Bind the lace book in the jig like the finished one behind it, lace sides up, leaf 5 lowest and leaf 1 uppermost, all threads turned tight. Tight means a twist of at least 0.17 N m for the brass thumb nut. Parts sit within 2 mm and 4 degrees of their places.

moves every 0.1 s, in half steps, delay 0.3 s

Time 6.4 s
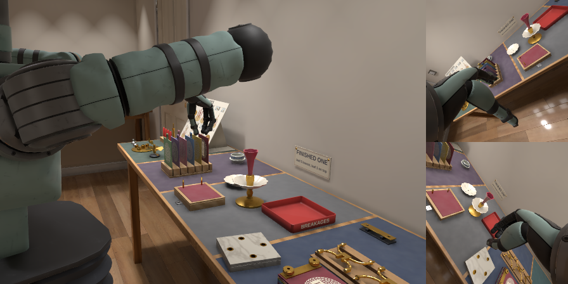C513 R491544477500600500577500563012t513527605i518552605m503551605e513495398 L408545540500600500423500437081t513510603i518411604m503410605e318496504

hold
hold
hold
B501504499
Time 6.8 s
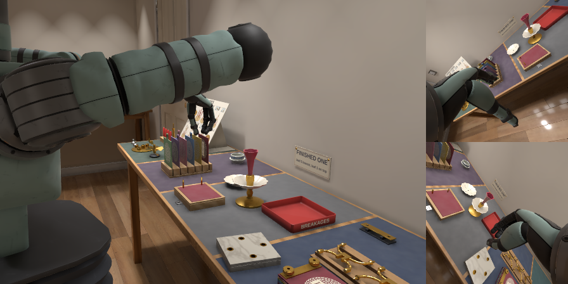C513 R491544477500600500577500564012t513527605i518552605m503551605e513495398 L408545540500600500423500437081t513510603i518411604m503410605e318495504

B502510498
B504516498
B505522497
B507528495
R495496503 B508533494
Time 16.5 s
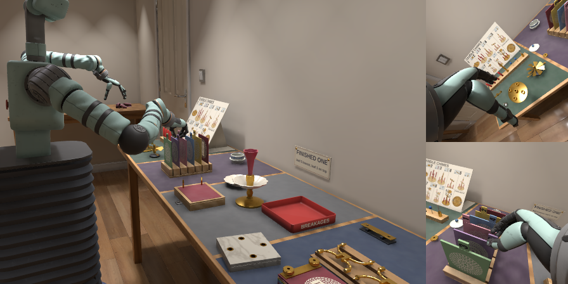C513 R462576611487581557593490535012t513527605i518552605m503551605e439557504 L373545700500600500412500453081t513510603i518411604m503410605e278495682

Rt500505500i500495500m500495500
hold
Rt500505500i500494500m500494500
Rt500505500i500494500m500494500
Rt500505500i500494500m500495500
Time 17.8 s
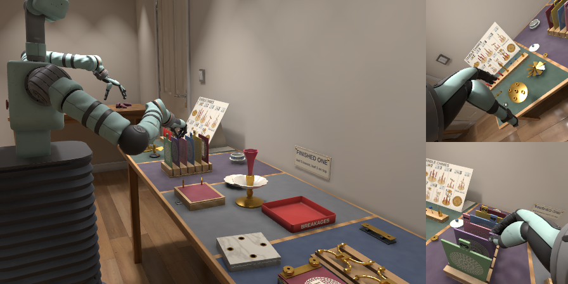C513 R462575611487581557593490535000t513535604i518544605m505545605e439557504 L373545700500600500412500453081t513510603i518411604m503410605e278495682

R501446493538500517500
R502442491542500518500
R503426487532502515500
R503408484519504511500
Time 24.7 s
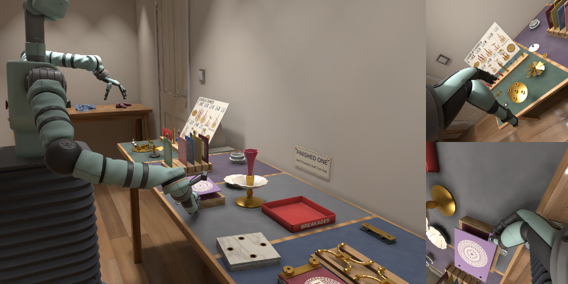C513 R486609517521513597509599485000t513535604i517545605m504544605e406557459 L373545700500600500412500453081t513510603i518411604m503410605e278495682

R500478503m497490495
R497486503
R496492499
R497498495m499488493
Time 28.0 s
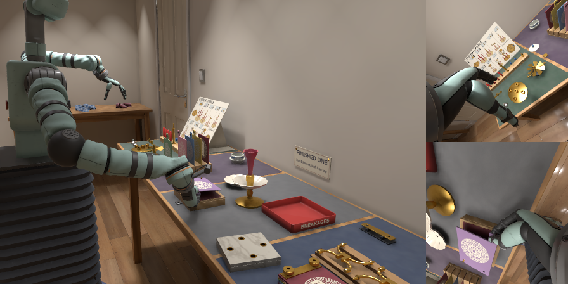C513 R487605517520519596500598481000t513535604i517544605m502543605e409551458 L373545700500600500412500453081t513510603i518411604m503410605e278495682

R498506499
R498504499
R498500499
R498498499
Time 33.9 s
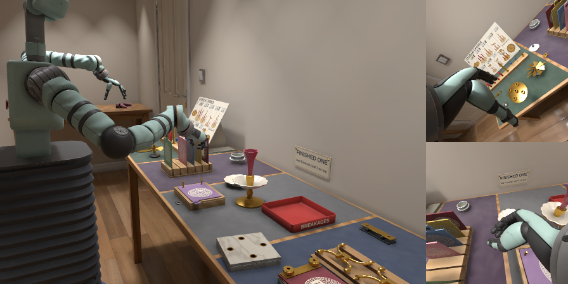C513 R482578583482568571598521504012t513527604i518552605m504552605e433554483 L373545700500600500412500453081t513510603i518411604m503410605e278495682

R488482596491474471500
R490486576495484482500
R494490550
R496494523
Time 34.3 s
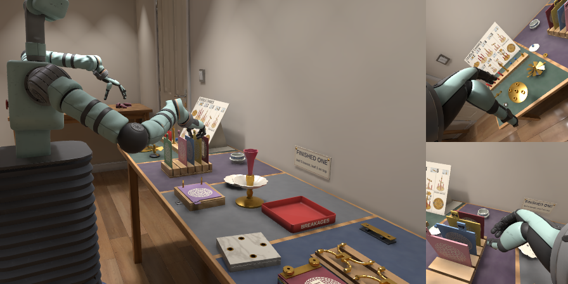C513 R480574605486580558595495530012t513527604i518552605m504552605e440554501 L373545700500600500412500453081t513510603i518411604m503410605e278495682

hold
hold
hold
hold
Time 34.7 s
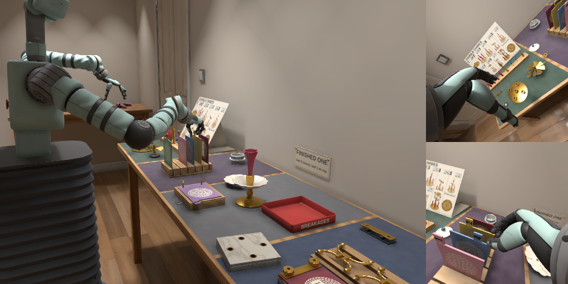C513 R479573616488582556593490535012t513527604i518552605m504552605e442554512 L373545700500600500412500453081t513510603i518411604m503410605e278495682

hold
hold
R500498494
hold
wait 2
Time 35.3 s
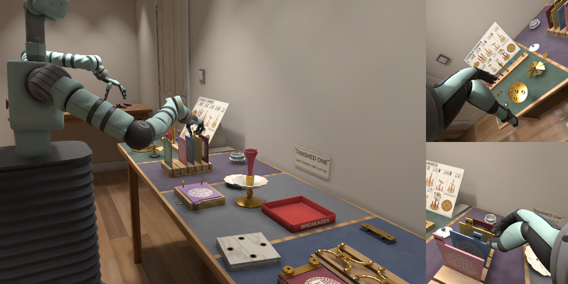C513 R479573615488582556593490535012t513527604i518552605m504552605e442554512 L373545700500600500412500453081t513510603i518411604m503410605e278495682

R497504500500498500500
R496510505
R495520506501500498500
R493528508501500498500
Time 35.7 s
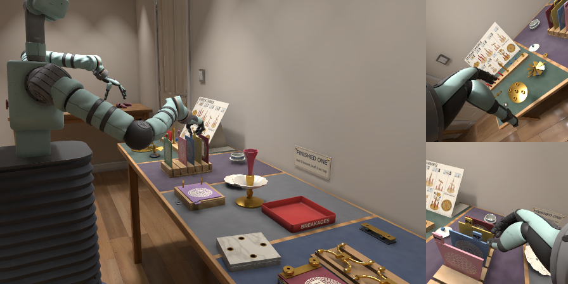C513 R479573615488582557593490534012t513527604i518552605m504552605e441554511 L373545700500600500412500453081t513510603i518411604m503410605e278495682

R493526508
R495522506
R497516503
R499508502
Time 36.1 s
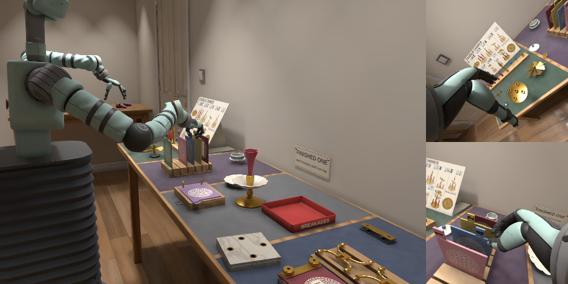C513 R478578617487581557593490535012t513527604i518552605m504552605e440557513 L373545700500600500412500453081t513510603i518411604m503410605e278495682

R498502499
hold
hold
R498496499
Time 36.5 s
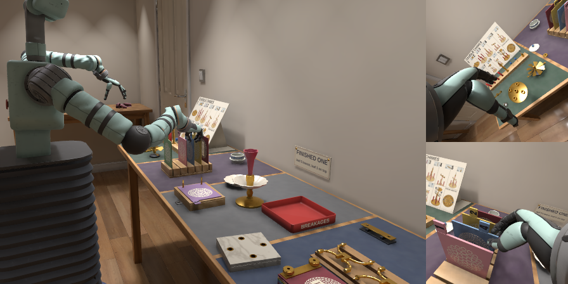C513 R478582618487581557593490535012t513527604i518552605m504552605e439559514 L373545700500600500412500453081t513510603i518411604m503410605e278495682

hold
Rt500505500i500495500m500495500
hold
Ri500495500m500495500
Rt500504500i500495500m500495500
Rt500504500i500495500m500495500
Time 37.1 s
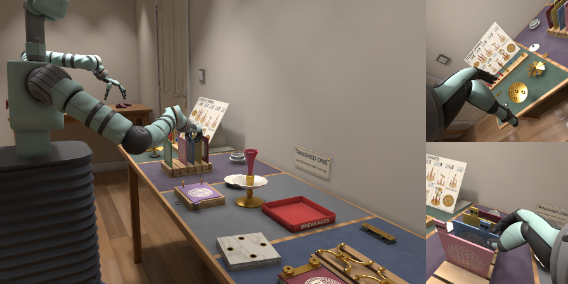C513 R477583618487581557593490535011t513528604i518551605m504551605e439559514 L373545700500600500412500453081t513510603i518411604m503410605e278495682

Rt500501500m500497500
Rt501512495i499492496m500497498
Rt503524488i499485492m500494495
Rt505533481i498481488m500491494
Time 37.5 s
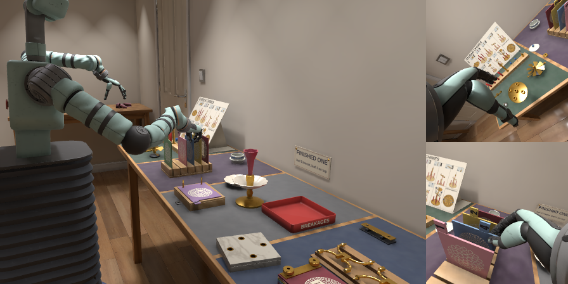C513 R477583618487581557593490535001t513532605i518546606m504545606e439559514 L373545700500600500412500453081t513510603i518411604m503410605e278495682

Rt505530482
R500490497t505530483i500479489m501489495
R498476496
R498458496504500501500t504529483m502489494
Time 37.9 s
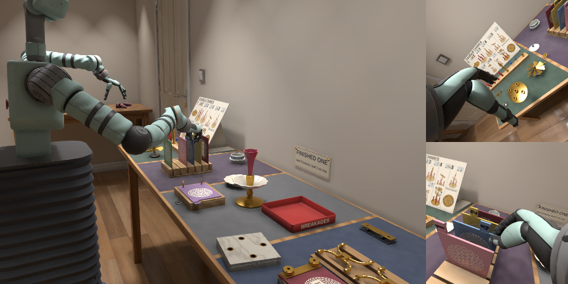C513 R477583618487581557593490535000t513535604i516544605m503545605e439559514 L373545700500600500412500453081t513510603i518411604m503410605e278495682

R500442497512500505500
R500438494523500510500
R501444493538500517500
R501438490541500520500
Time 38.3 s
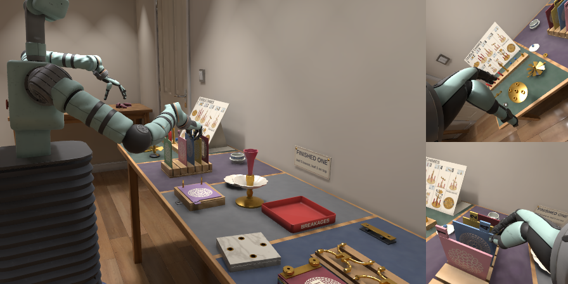C513 R478578618487581558593490535000t513534604i518544605m501544605e440558514 L373545700500600500412500453081t513510603i518411604m503410605e278495682

R502418486531502516500
R502402483516504512500
R500390482508506509500
R500406463505510515500
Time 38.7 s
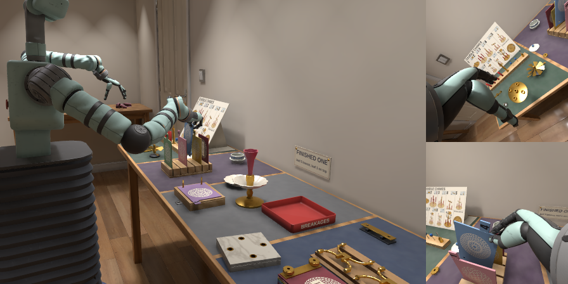C513 R477564618479563575594492533000t513534604i518544605m501544604e439557509 L373545700500600500412500453081t513510603i518411604m503410605e278495682

R503444433506518527500
R506484407507524538500e491482428
R510516392509530545500e476492412
R511540387507532546500
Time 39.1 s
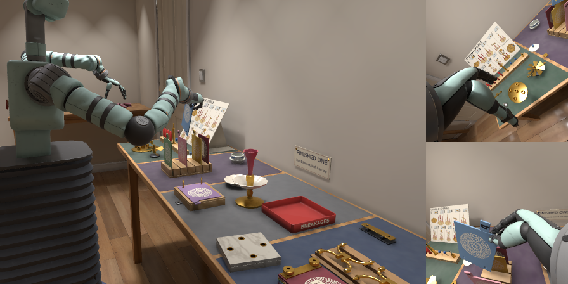C513 R478543613477554581596500527000t513534604i518544605m501544604e443549506 L373545700500600500412500453081t513510603i518411604m503410605e278495682

R510554392507530546500
R508562396509530545500
R507566397507530543500
R507568397507530543500
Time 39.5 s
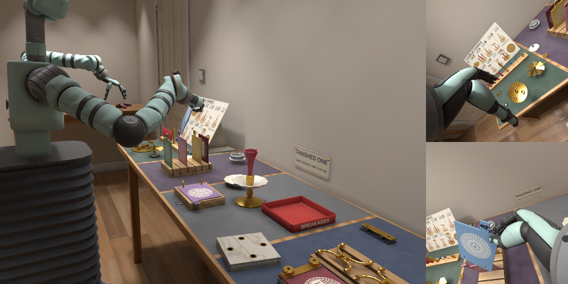C513 R481545591480543588595529507000t513534604i518544605m501544604e439547487 L373545700500600500412500453081t513510603i518411604m503410605e278495682

R507566397507530543500t503530483i498479488
R506564396507530543500e450494448
R506564396507530543500e453494456
R507564397507528543500e458494463
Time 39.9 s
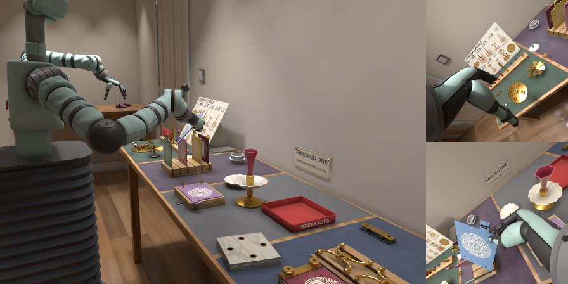C513 R483559569489532594580560489000t513534604i518544605m501544604e428547470 L373545700500600500412500453081t513510603i518411604m503410605e278495682

R507562400507528543500
R507562400507530543500
R506562399506530542500
R505562400506526539500
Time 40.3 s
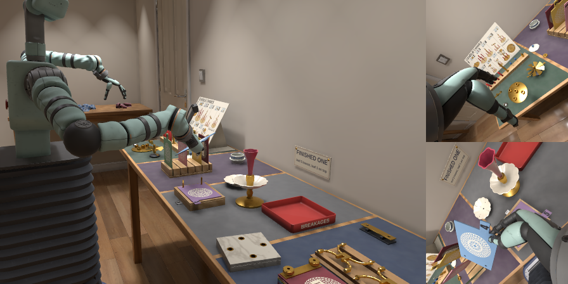C513 R486573546501525597551583478000t513534604i518544605m501544604e417546460 L373545700500600500412500453081t513510603i518411604m503410605e278495682

R505562403505522531500
R506554417503514521500
R504538440501506508500
R502522464499502502500
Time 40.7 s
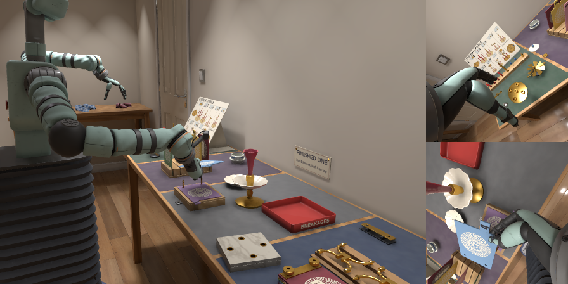C513 R488587524515522596517596476000t513534604i518544605m501544604e411544455 L373545700500600500412500453081t513510603i518411604m503410605e278495682

Rt502530483m503489494
R498498499
hold
Rm500490495
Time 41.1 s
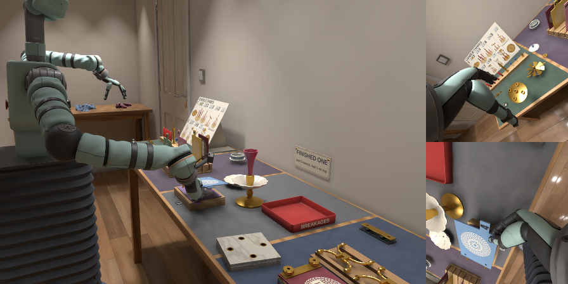C513 R490597510519522596506597476000t513534604i518544605m501544604e409547455 L373545700500600500412500453081t513510603i518411604m503410605e278495682

hold
hold
R499494502i498479488m502488493
hold
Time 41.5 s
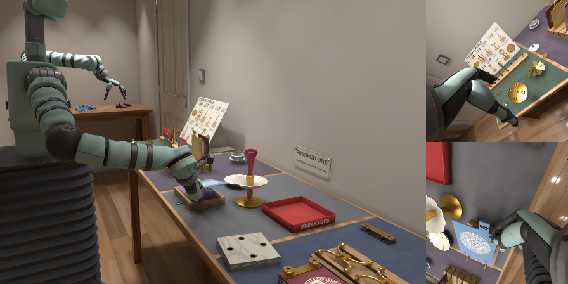C513 R490597510519523595506597476000t513534604i518543605m504544605e409547455 L373545700500600500412500453081t513510603i518411604m503410605e278495682

hold
Rm498492496
hold
R497498500502500501500
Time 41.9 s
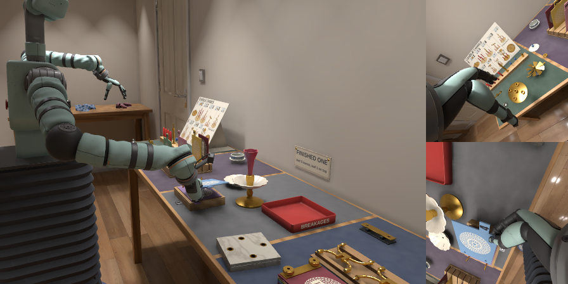C513 R490597510519523595506597476000t512534604i518543605m506545605e410547455 L373545700500600500412500453081t513510603i518411604m503410605e278495682

R495502506509500505500t505530483i499480489m500489494
R491506513516500509500m501488493
R489510522521500513500
R486514528524500515500
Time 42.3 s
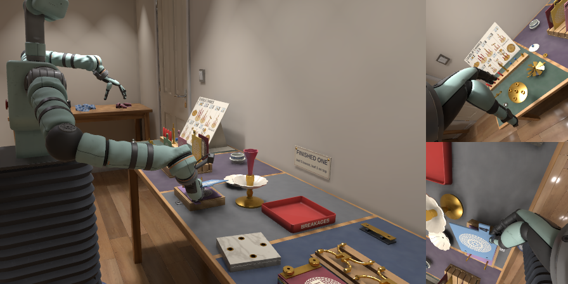C513 R490597510519523596505597476000t511534604i517543605m503545605e410547455 L373545700500600500412500453081t513510603i518411604m503410605e278495682

R480510535516500512500m500489494
R477504541509500505500e489520506
R478502534
R484502521t505530482m499490495
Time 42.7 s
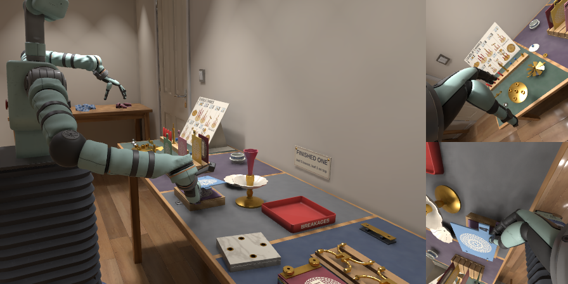C513 R488600515517510598496599490000t511534604i517543605m504545605e410552459 L373545700500600500412500453081t513510603i518411604m503410605e278495682

R492500509
hold
hold
hold
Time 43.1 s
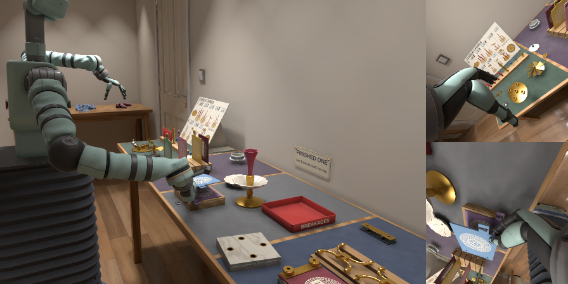C513 R484601522517507598493600494000t512534604i517543605m506545605e408555459 L373545700500600500412500453081t513510603i518411604m503410605e278495682

hold
R500502497500500503500
R501506498500500506500
R502506501
R500506503t506530482
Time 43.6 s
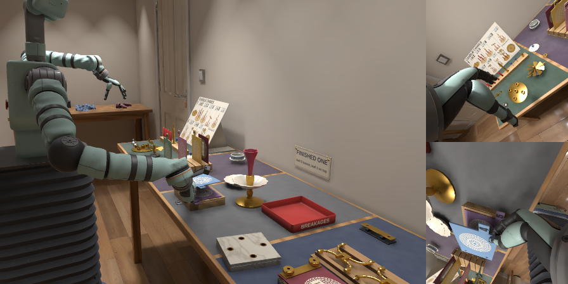C513 R484601522517507598493600494000t512534604i517543605m506545605e408555459 L373545700500600500412500453081t513510603i518411604m503410605e278495682

R497506500
R494504498
R497502497498500499500
R500500497497500497500
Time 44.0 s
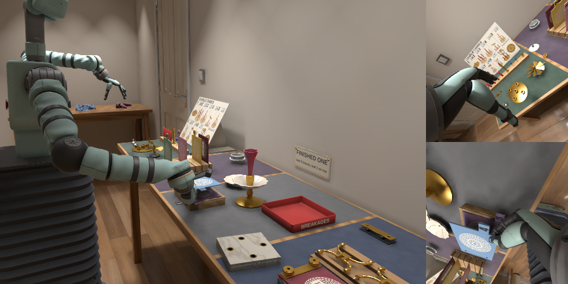C513 R484603522517507598491599494000t512534604i517543605m506545605e409556461 L373545700500600500412500453081t513510603i518411604m503410605e278495682

R500502500494500498500i499480489m498489494
R497506503491500498500
R496506502490500496500
R497504500490500496500
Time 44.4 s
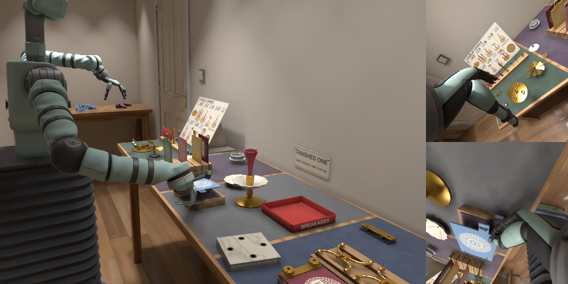C513 R484605522517508598492599493000t512534604i517543605m506545605e409557461 L373545700500600500412500453081t513510603i518411604m503410605e278495682

R497502500
hold
Rt506531482i498481489
hold
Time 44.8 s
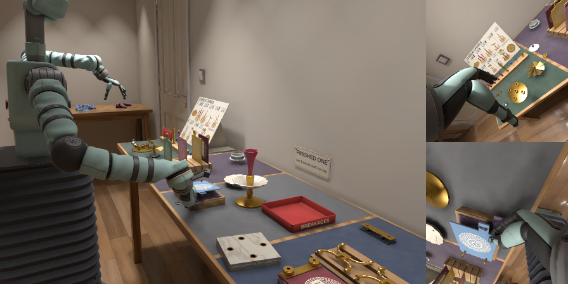C513 R484607522517515597494599486000t513534604i518543605m507544605e409555460 L373545700500600500412500453081t513510603i518411604m503410605e278495682

Rt504524488i499485492m498492495
R498500499497500500500t501509497i499495498m499498499
R498500499492500501500t499500500i500501500m500501500
R500500497486500504500t499499500i501501500m501502500
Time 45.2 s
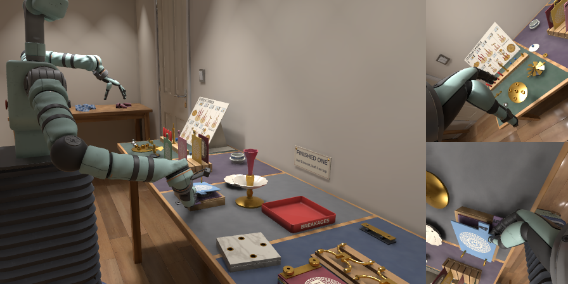C513 R484607523517516597494599485000t514534604i518543605m507544605e410555460 L373545700500600500412500453081t513510603i518411604m503410605e278495682

R500500497482500505500t499499499i500502499m501503500
R501498496482498503500t500499499i500502499m501504500
R505498491485498502500t500496499i500506500m501508501
R507498485490500502500t500496500i500508501m499510502
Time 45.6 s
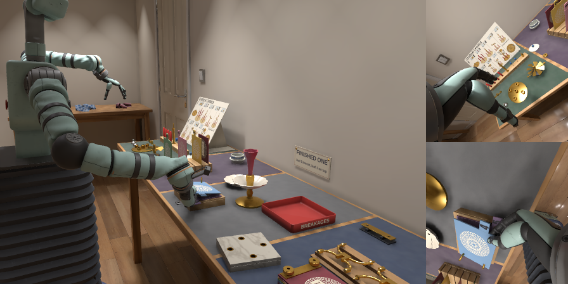C513 R484607522517522596493597479000t513531605i518545605m506544604e411553460 L373545700500600500412500453081t513510603i518411604m503410605e278495682

R509494481i500506501m498512502
R510490477m498512503
R511484475m497511502
R509478481m497503501
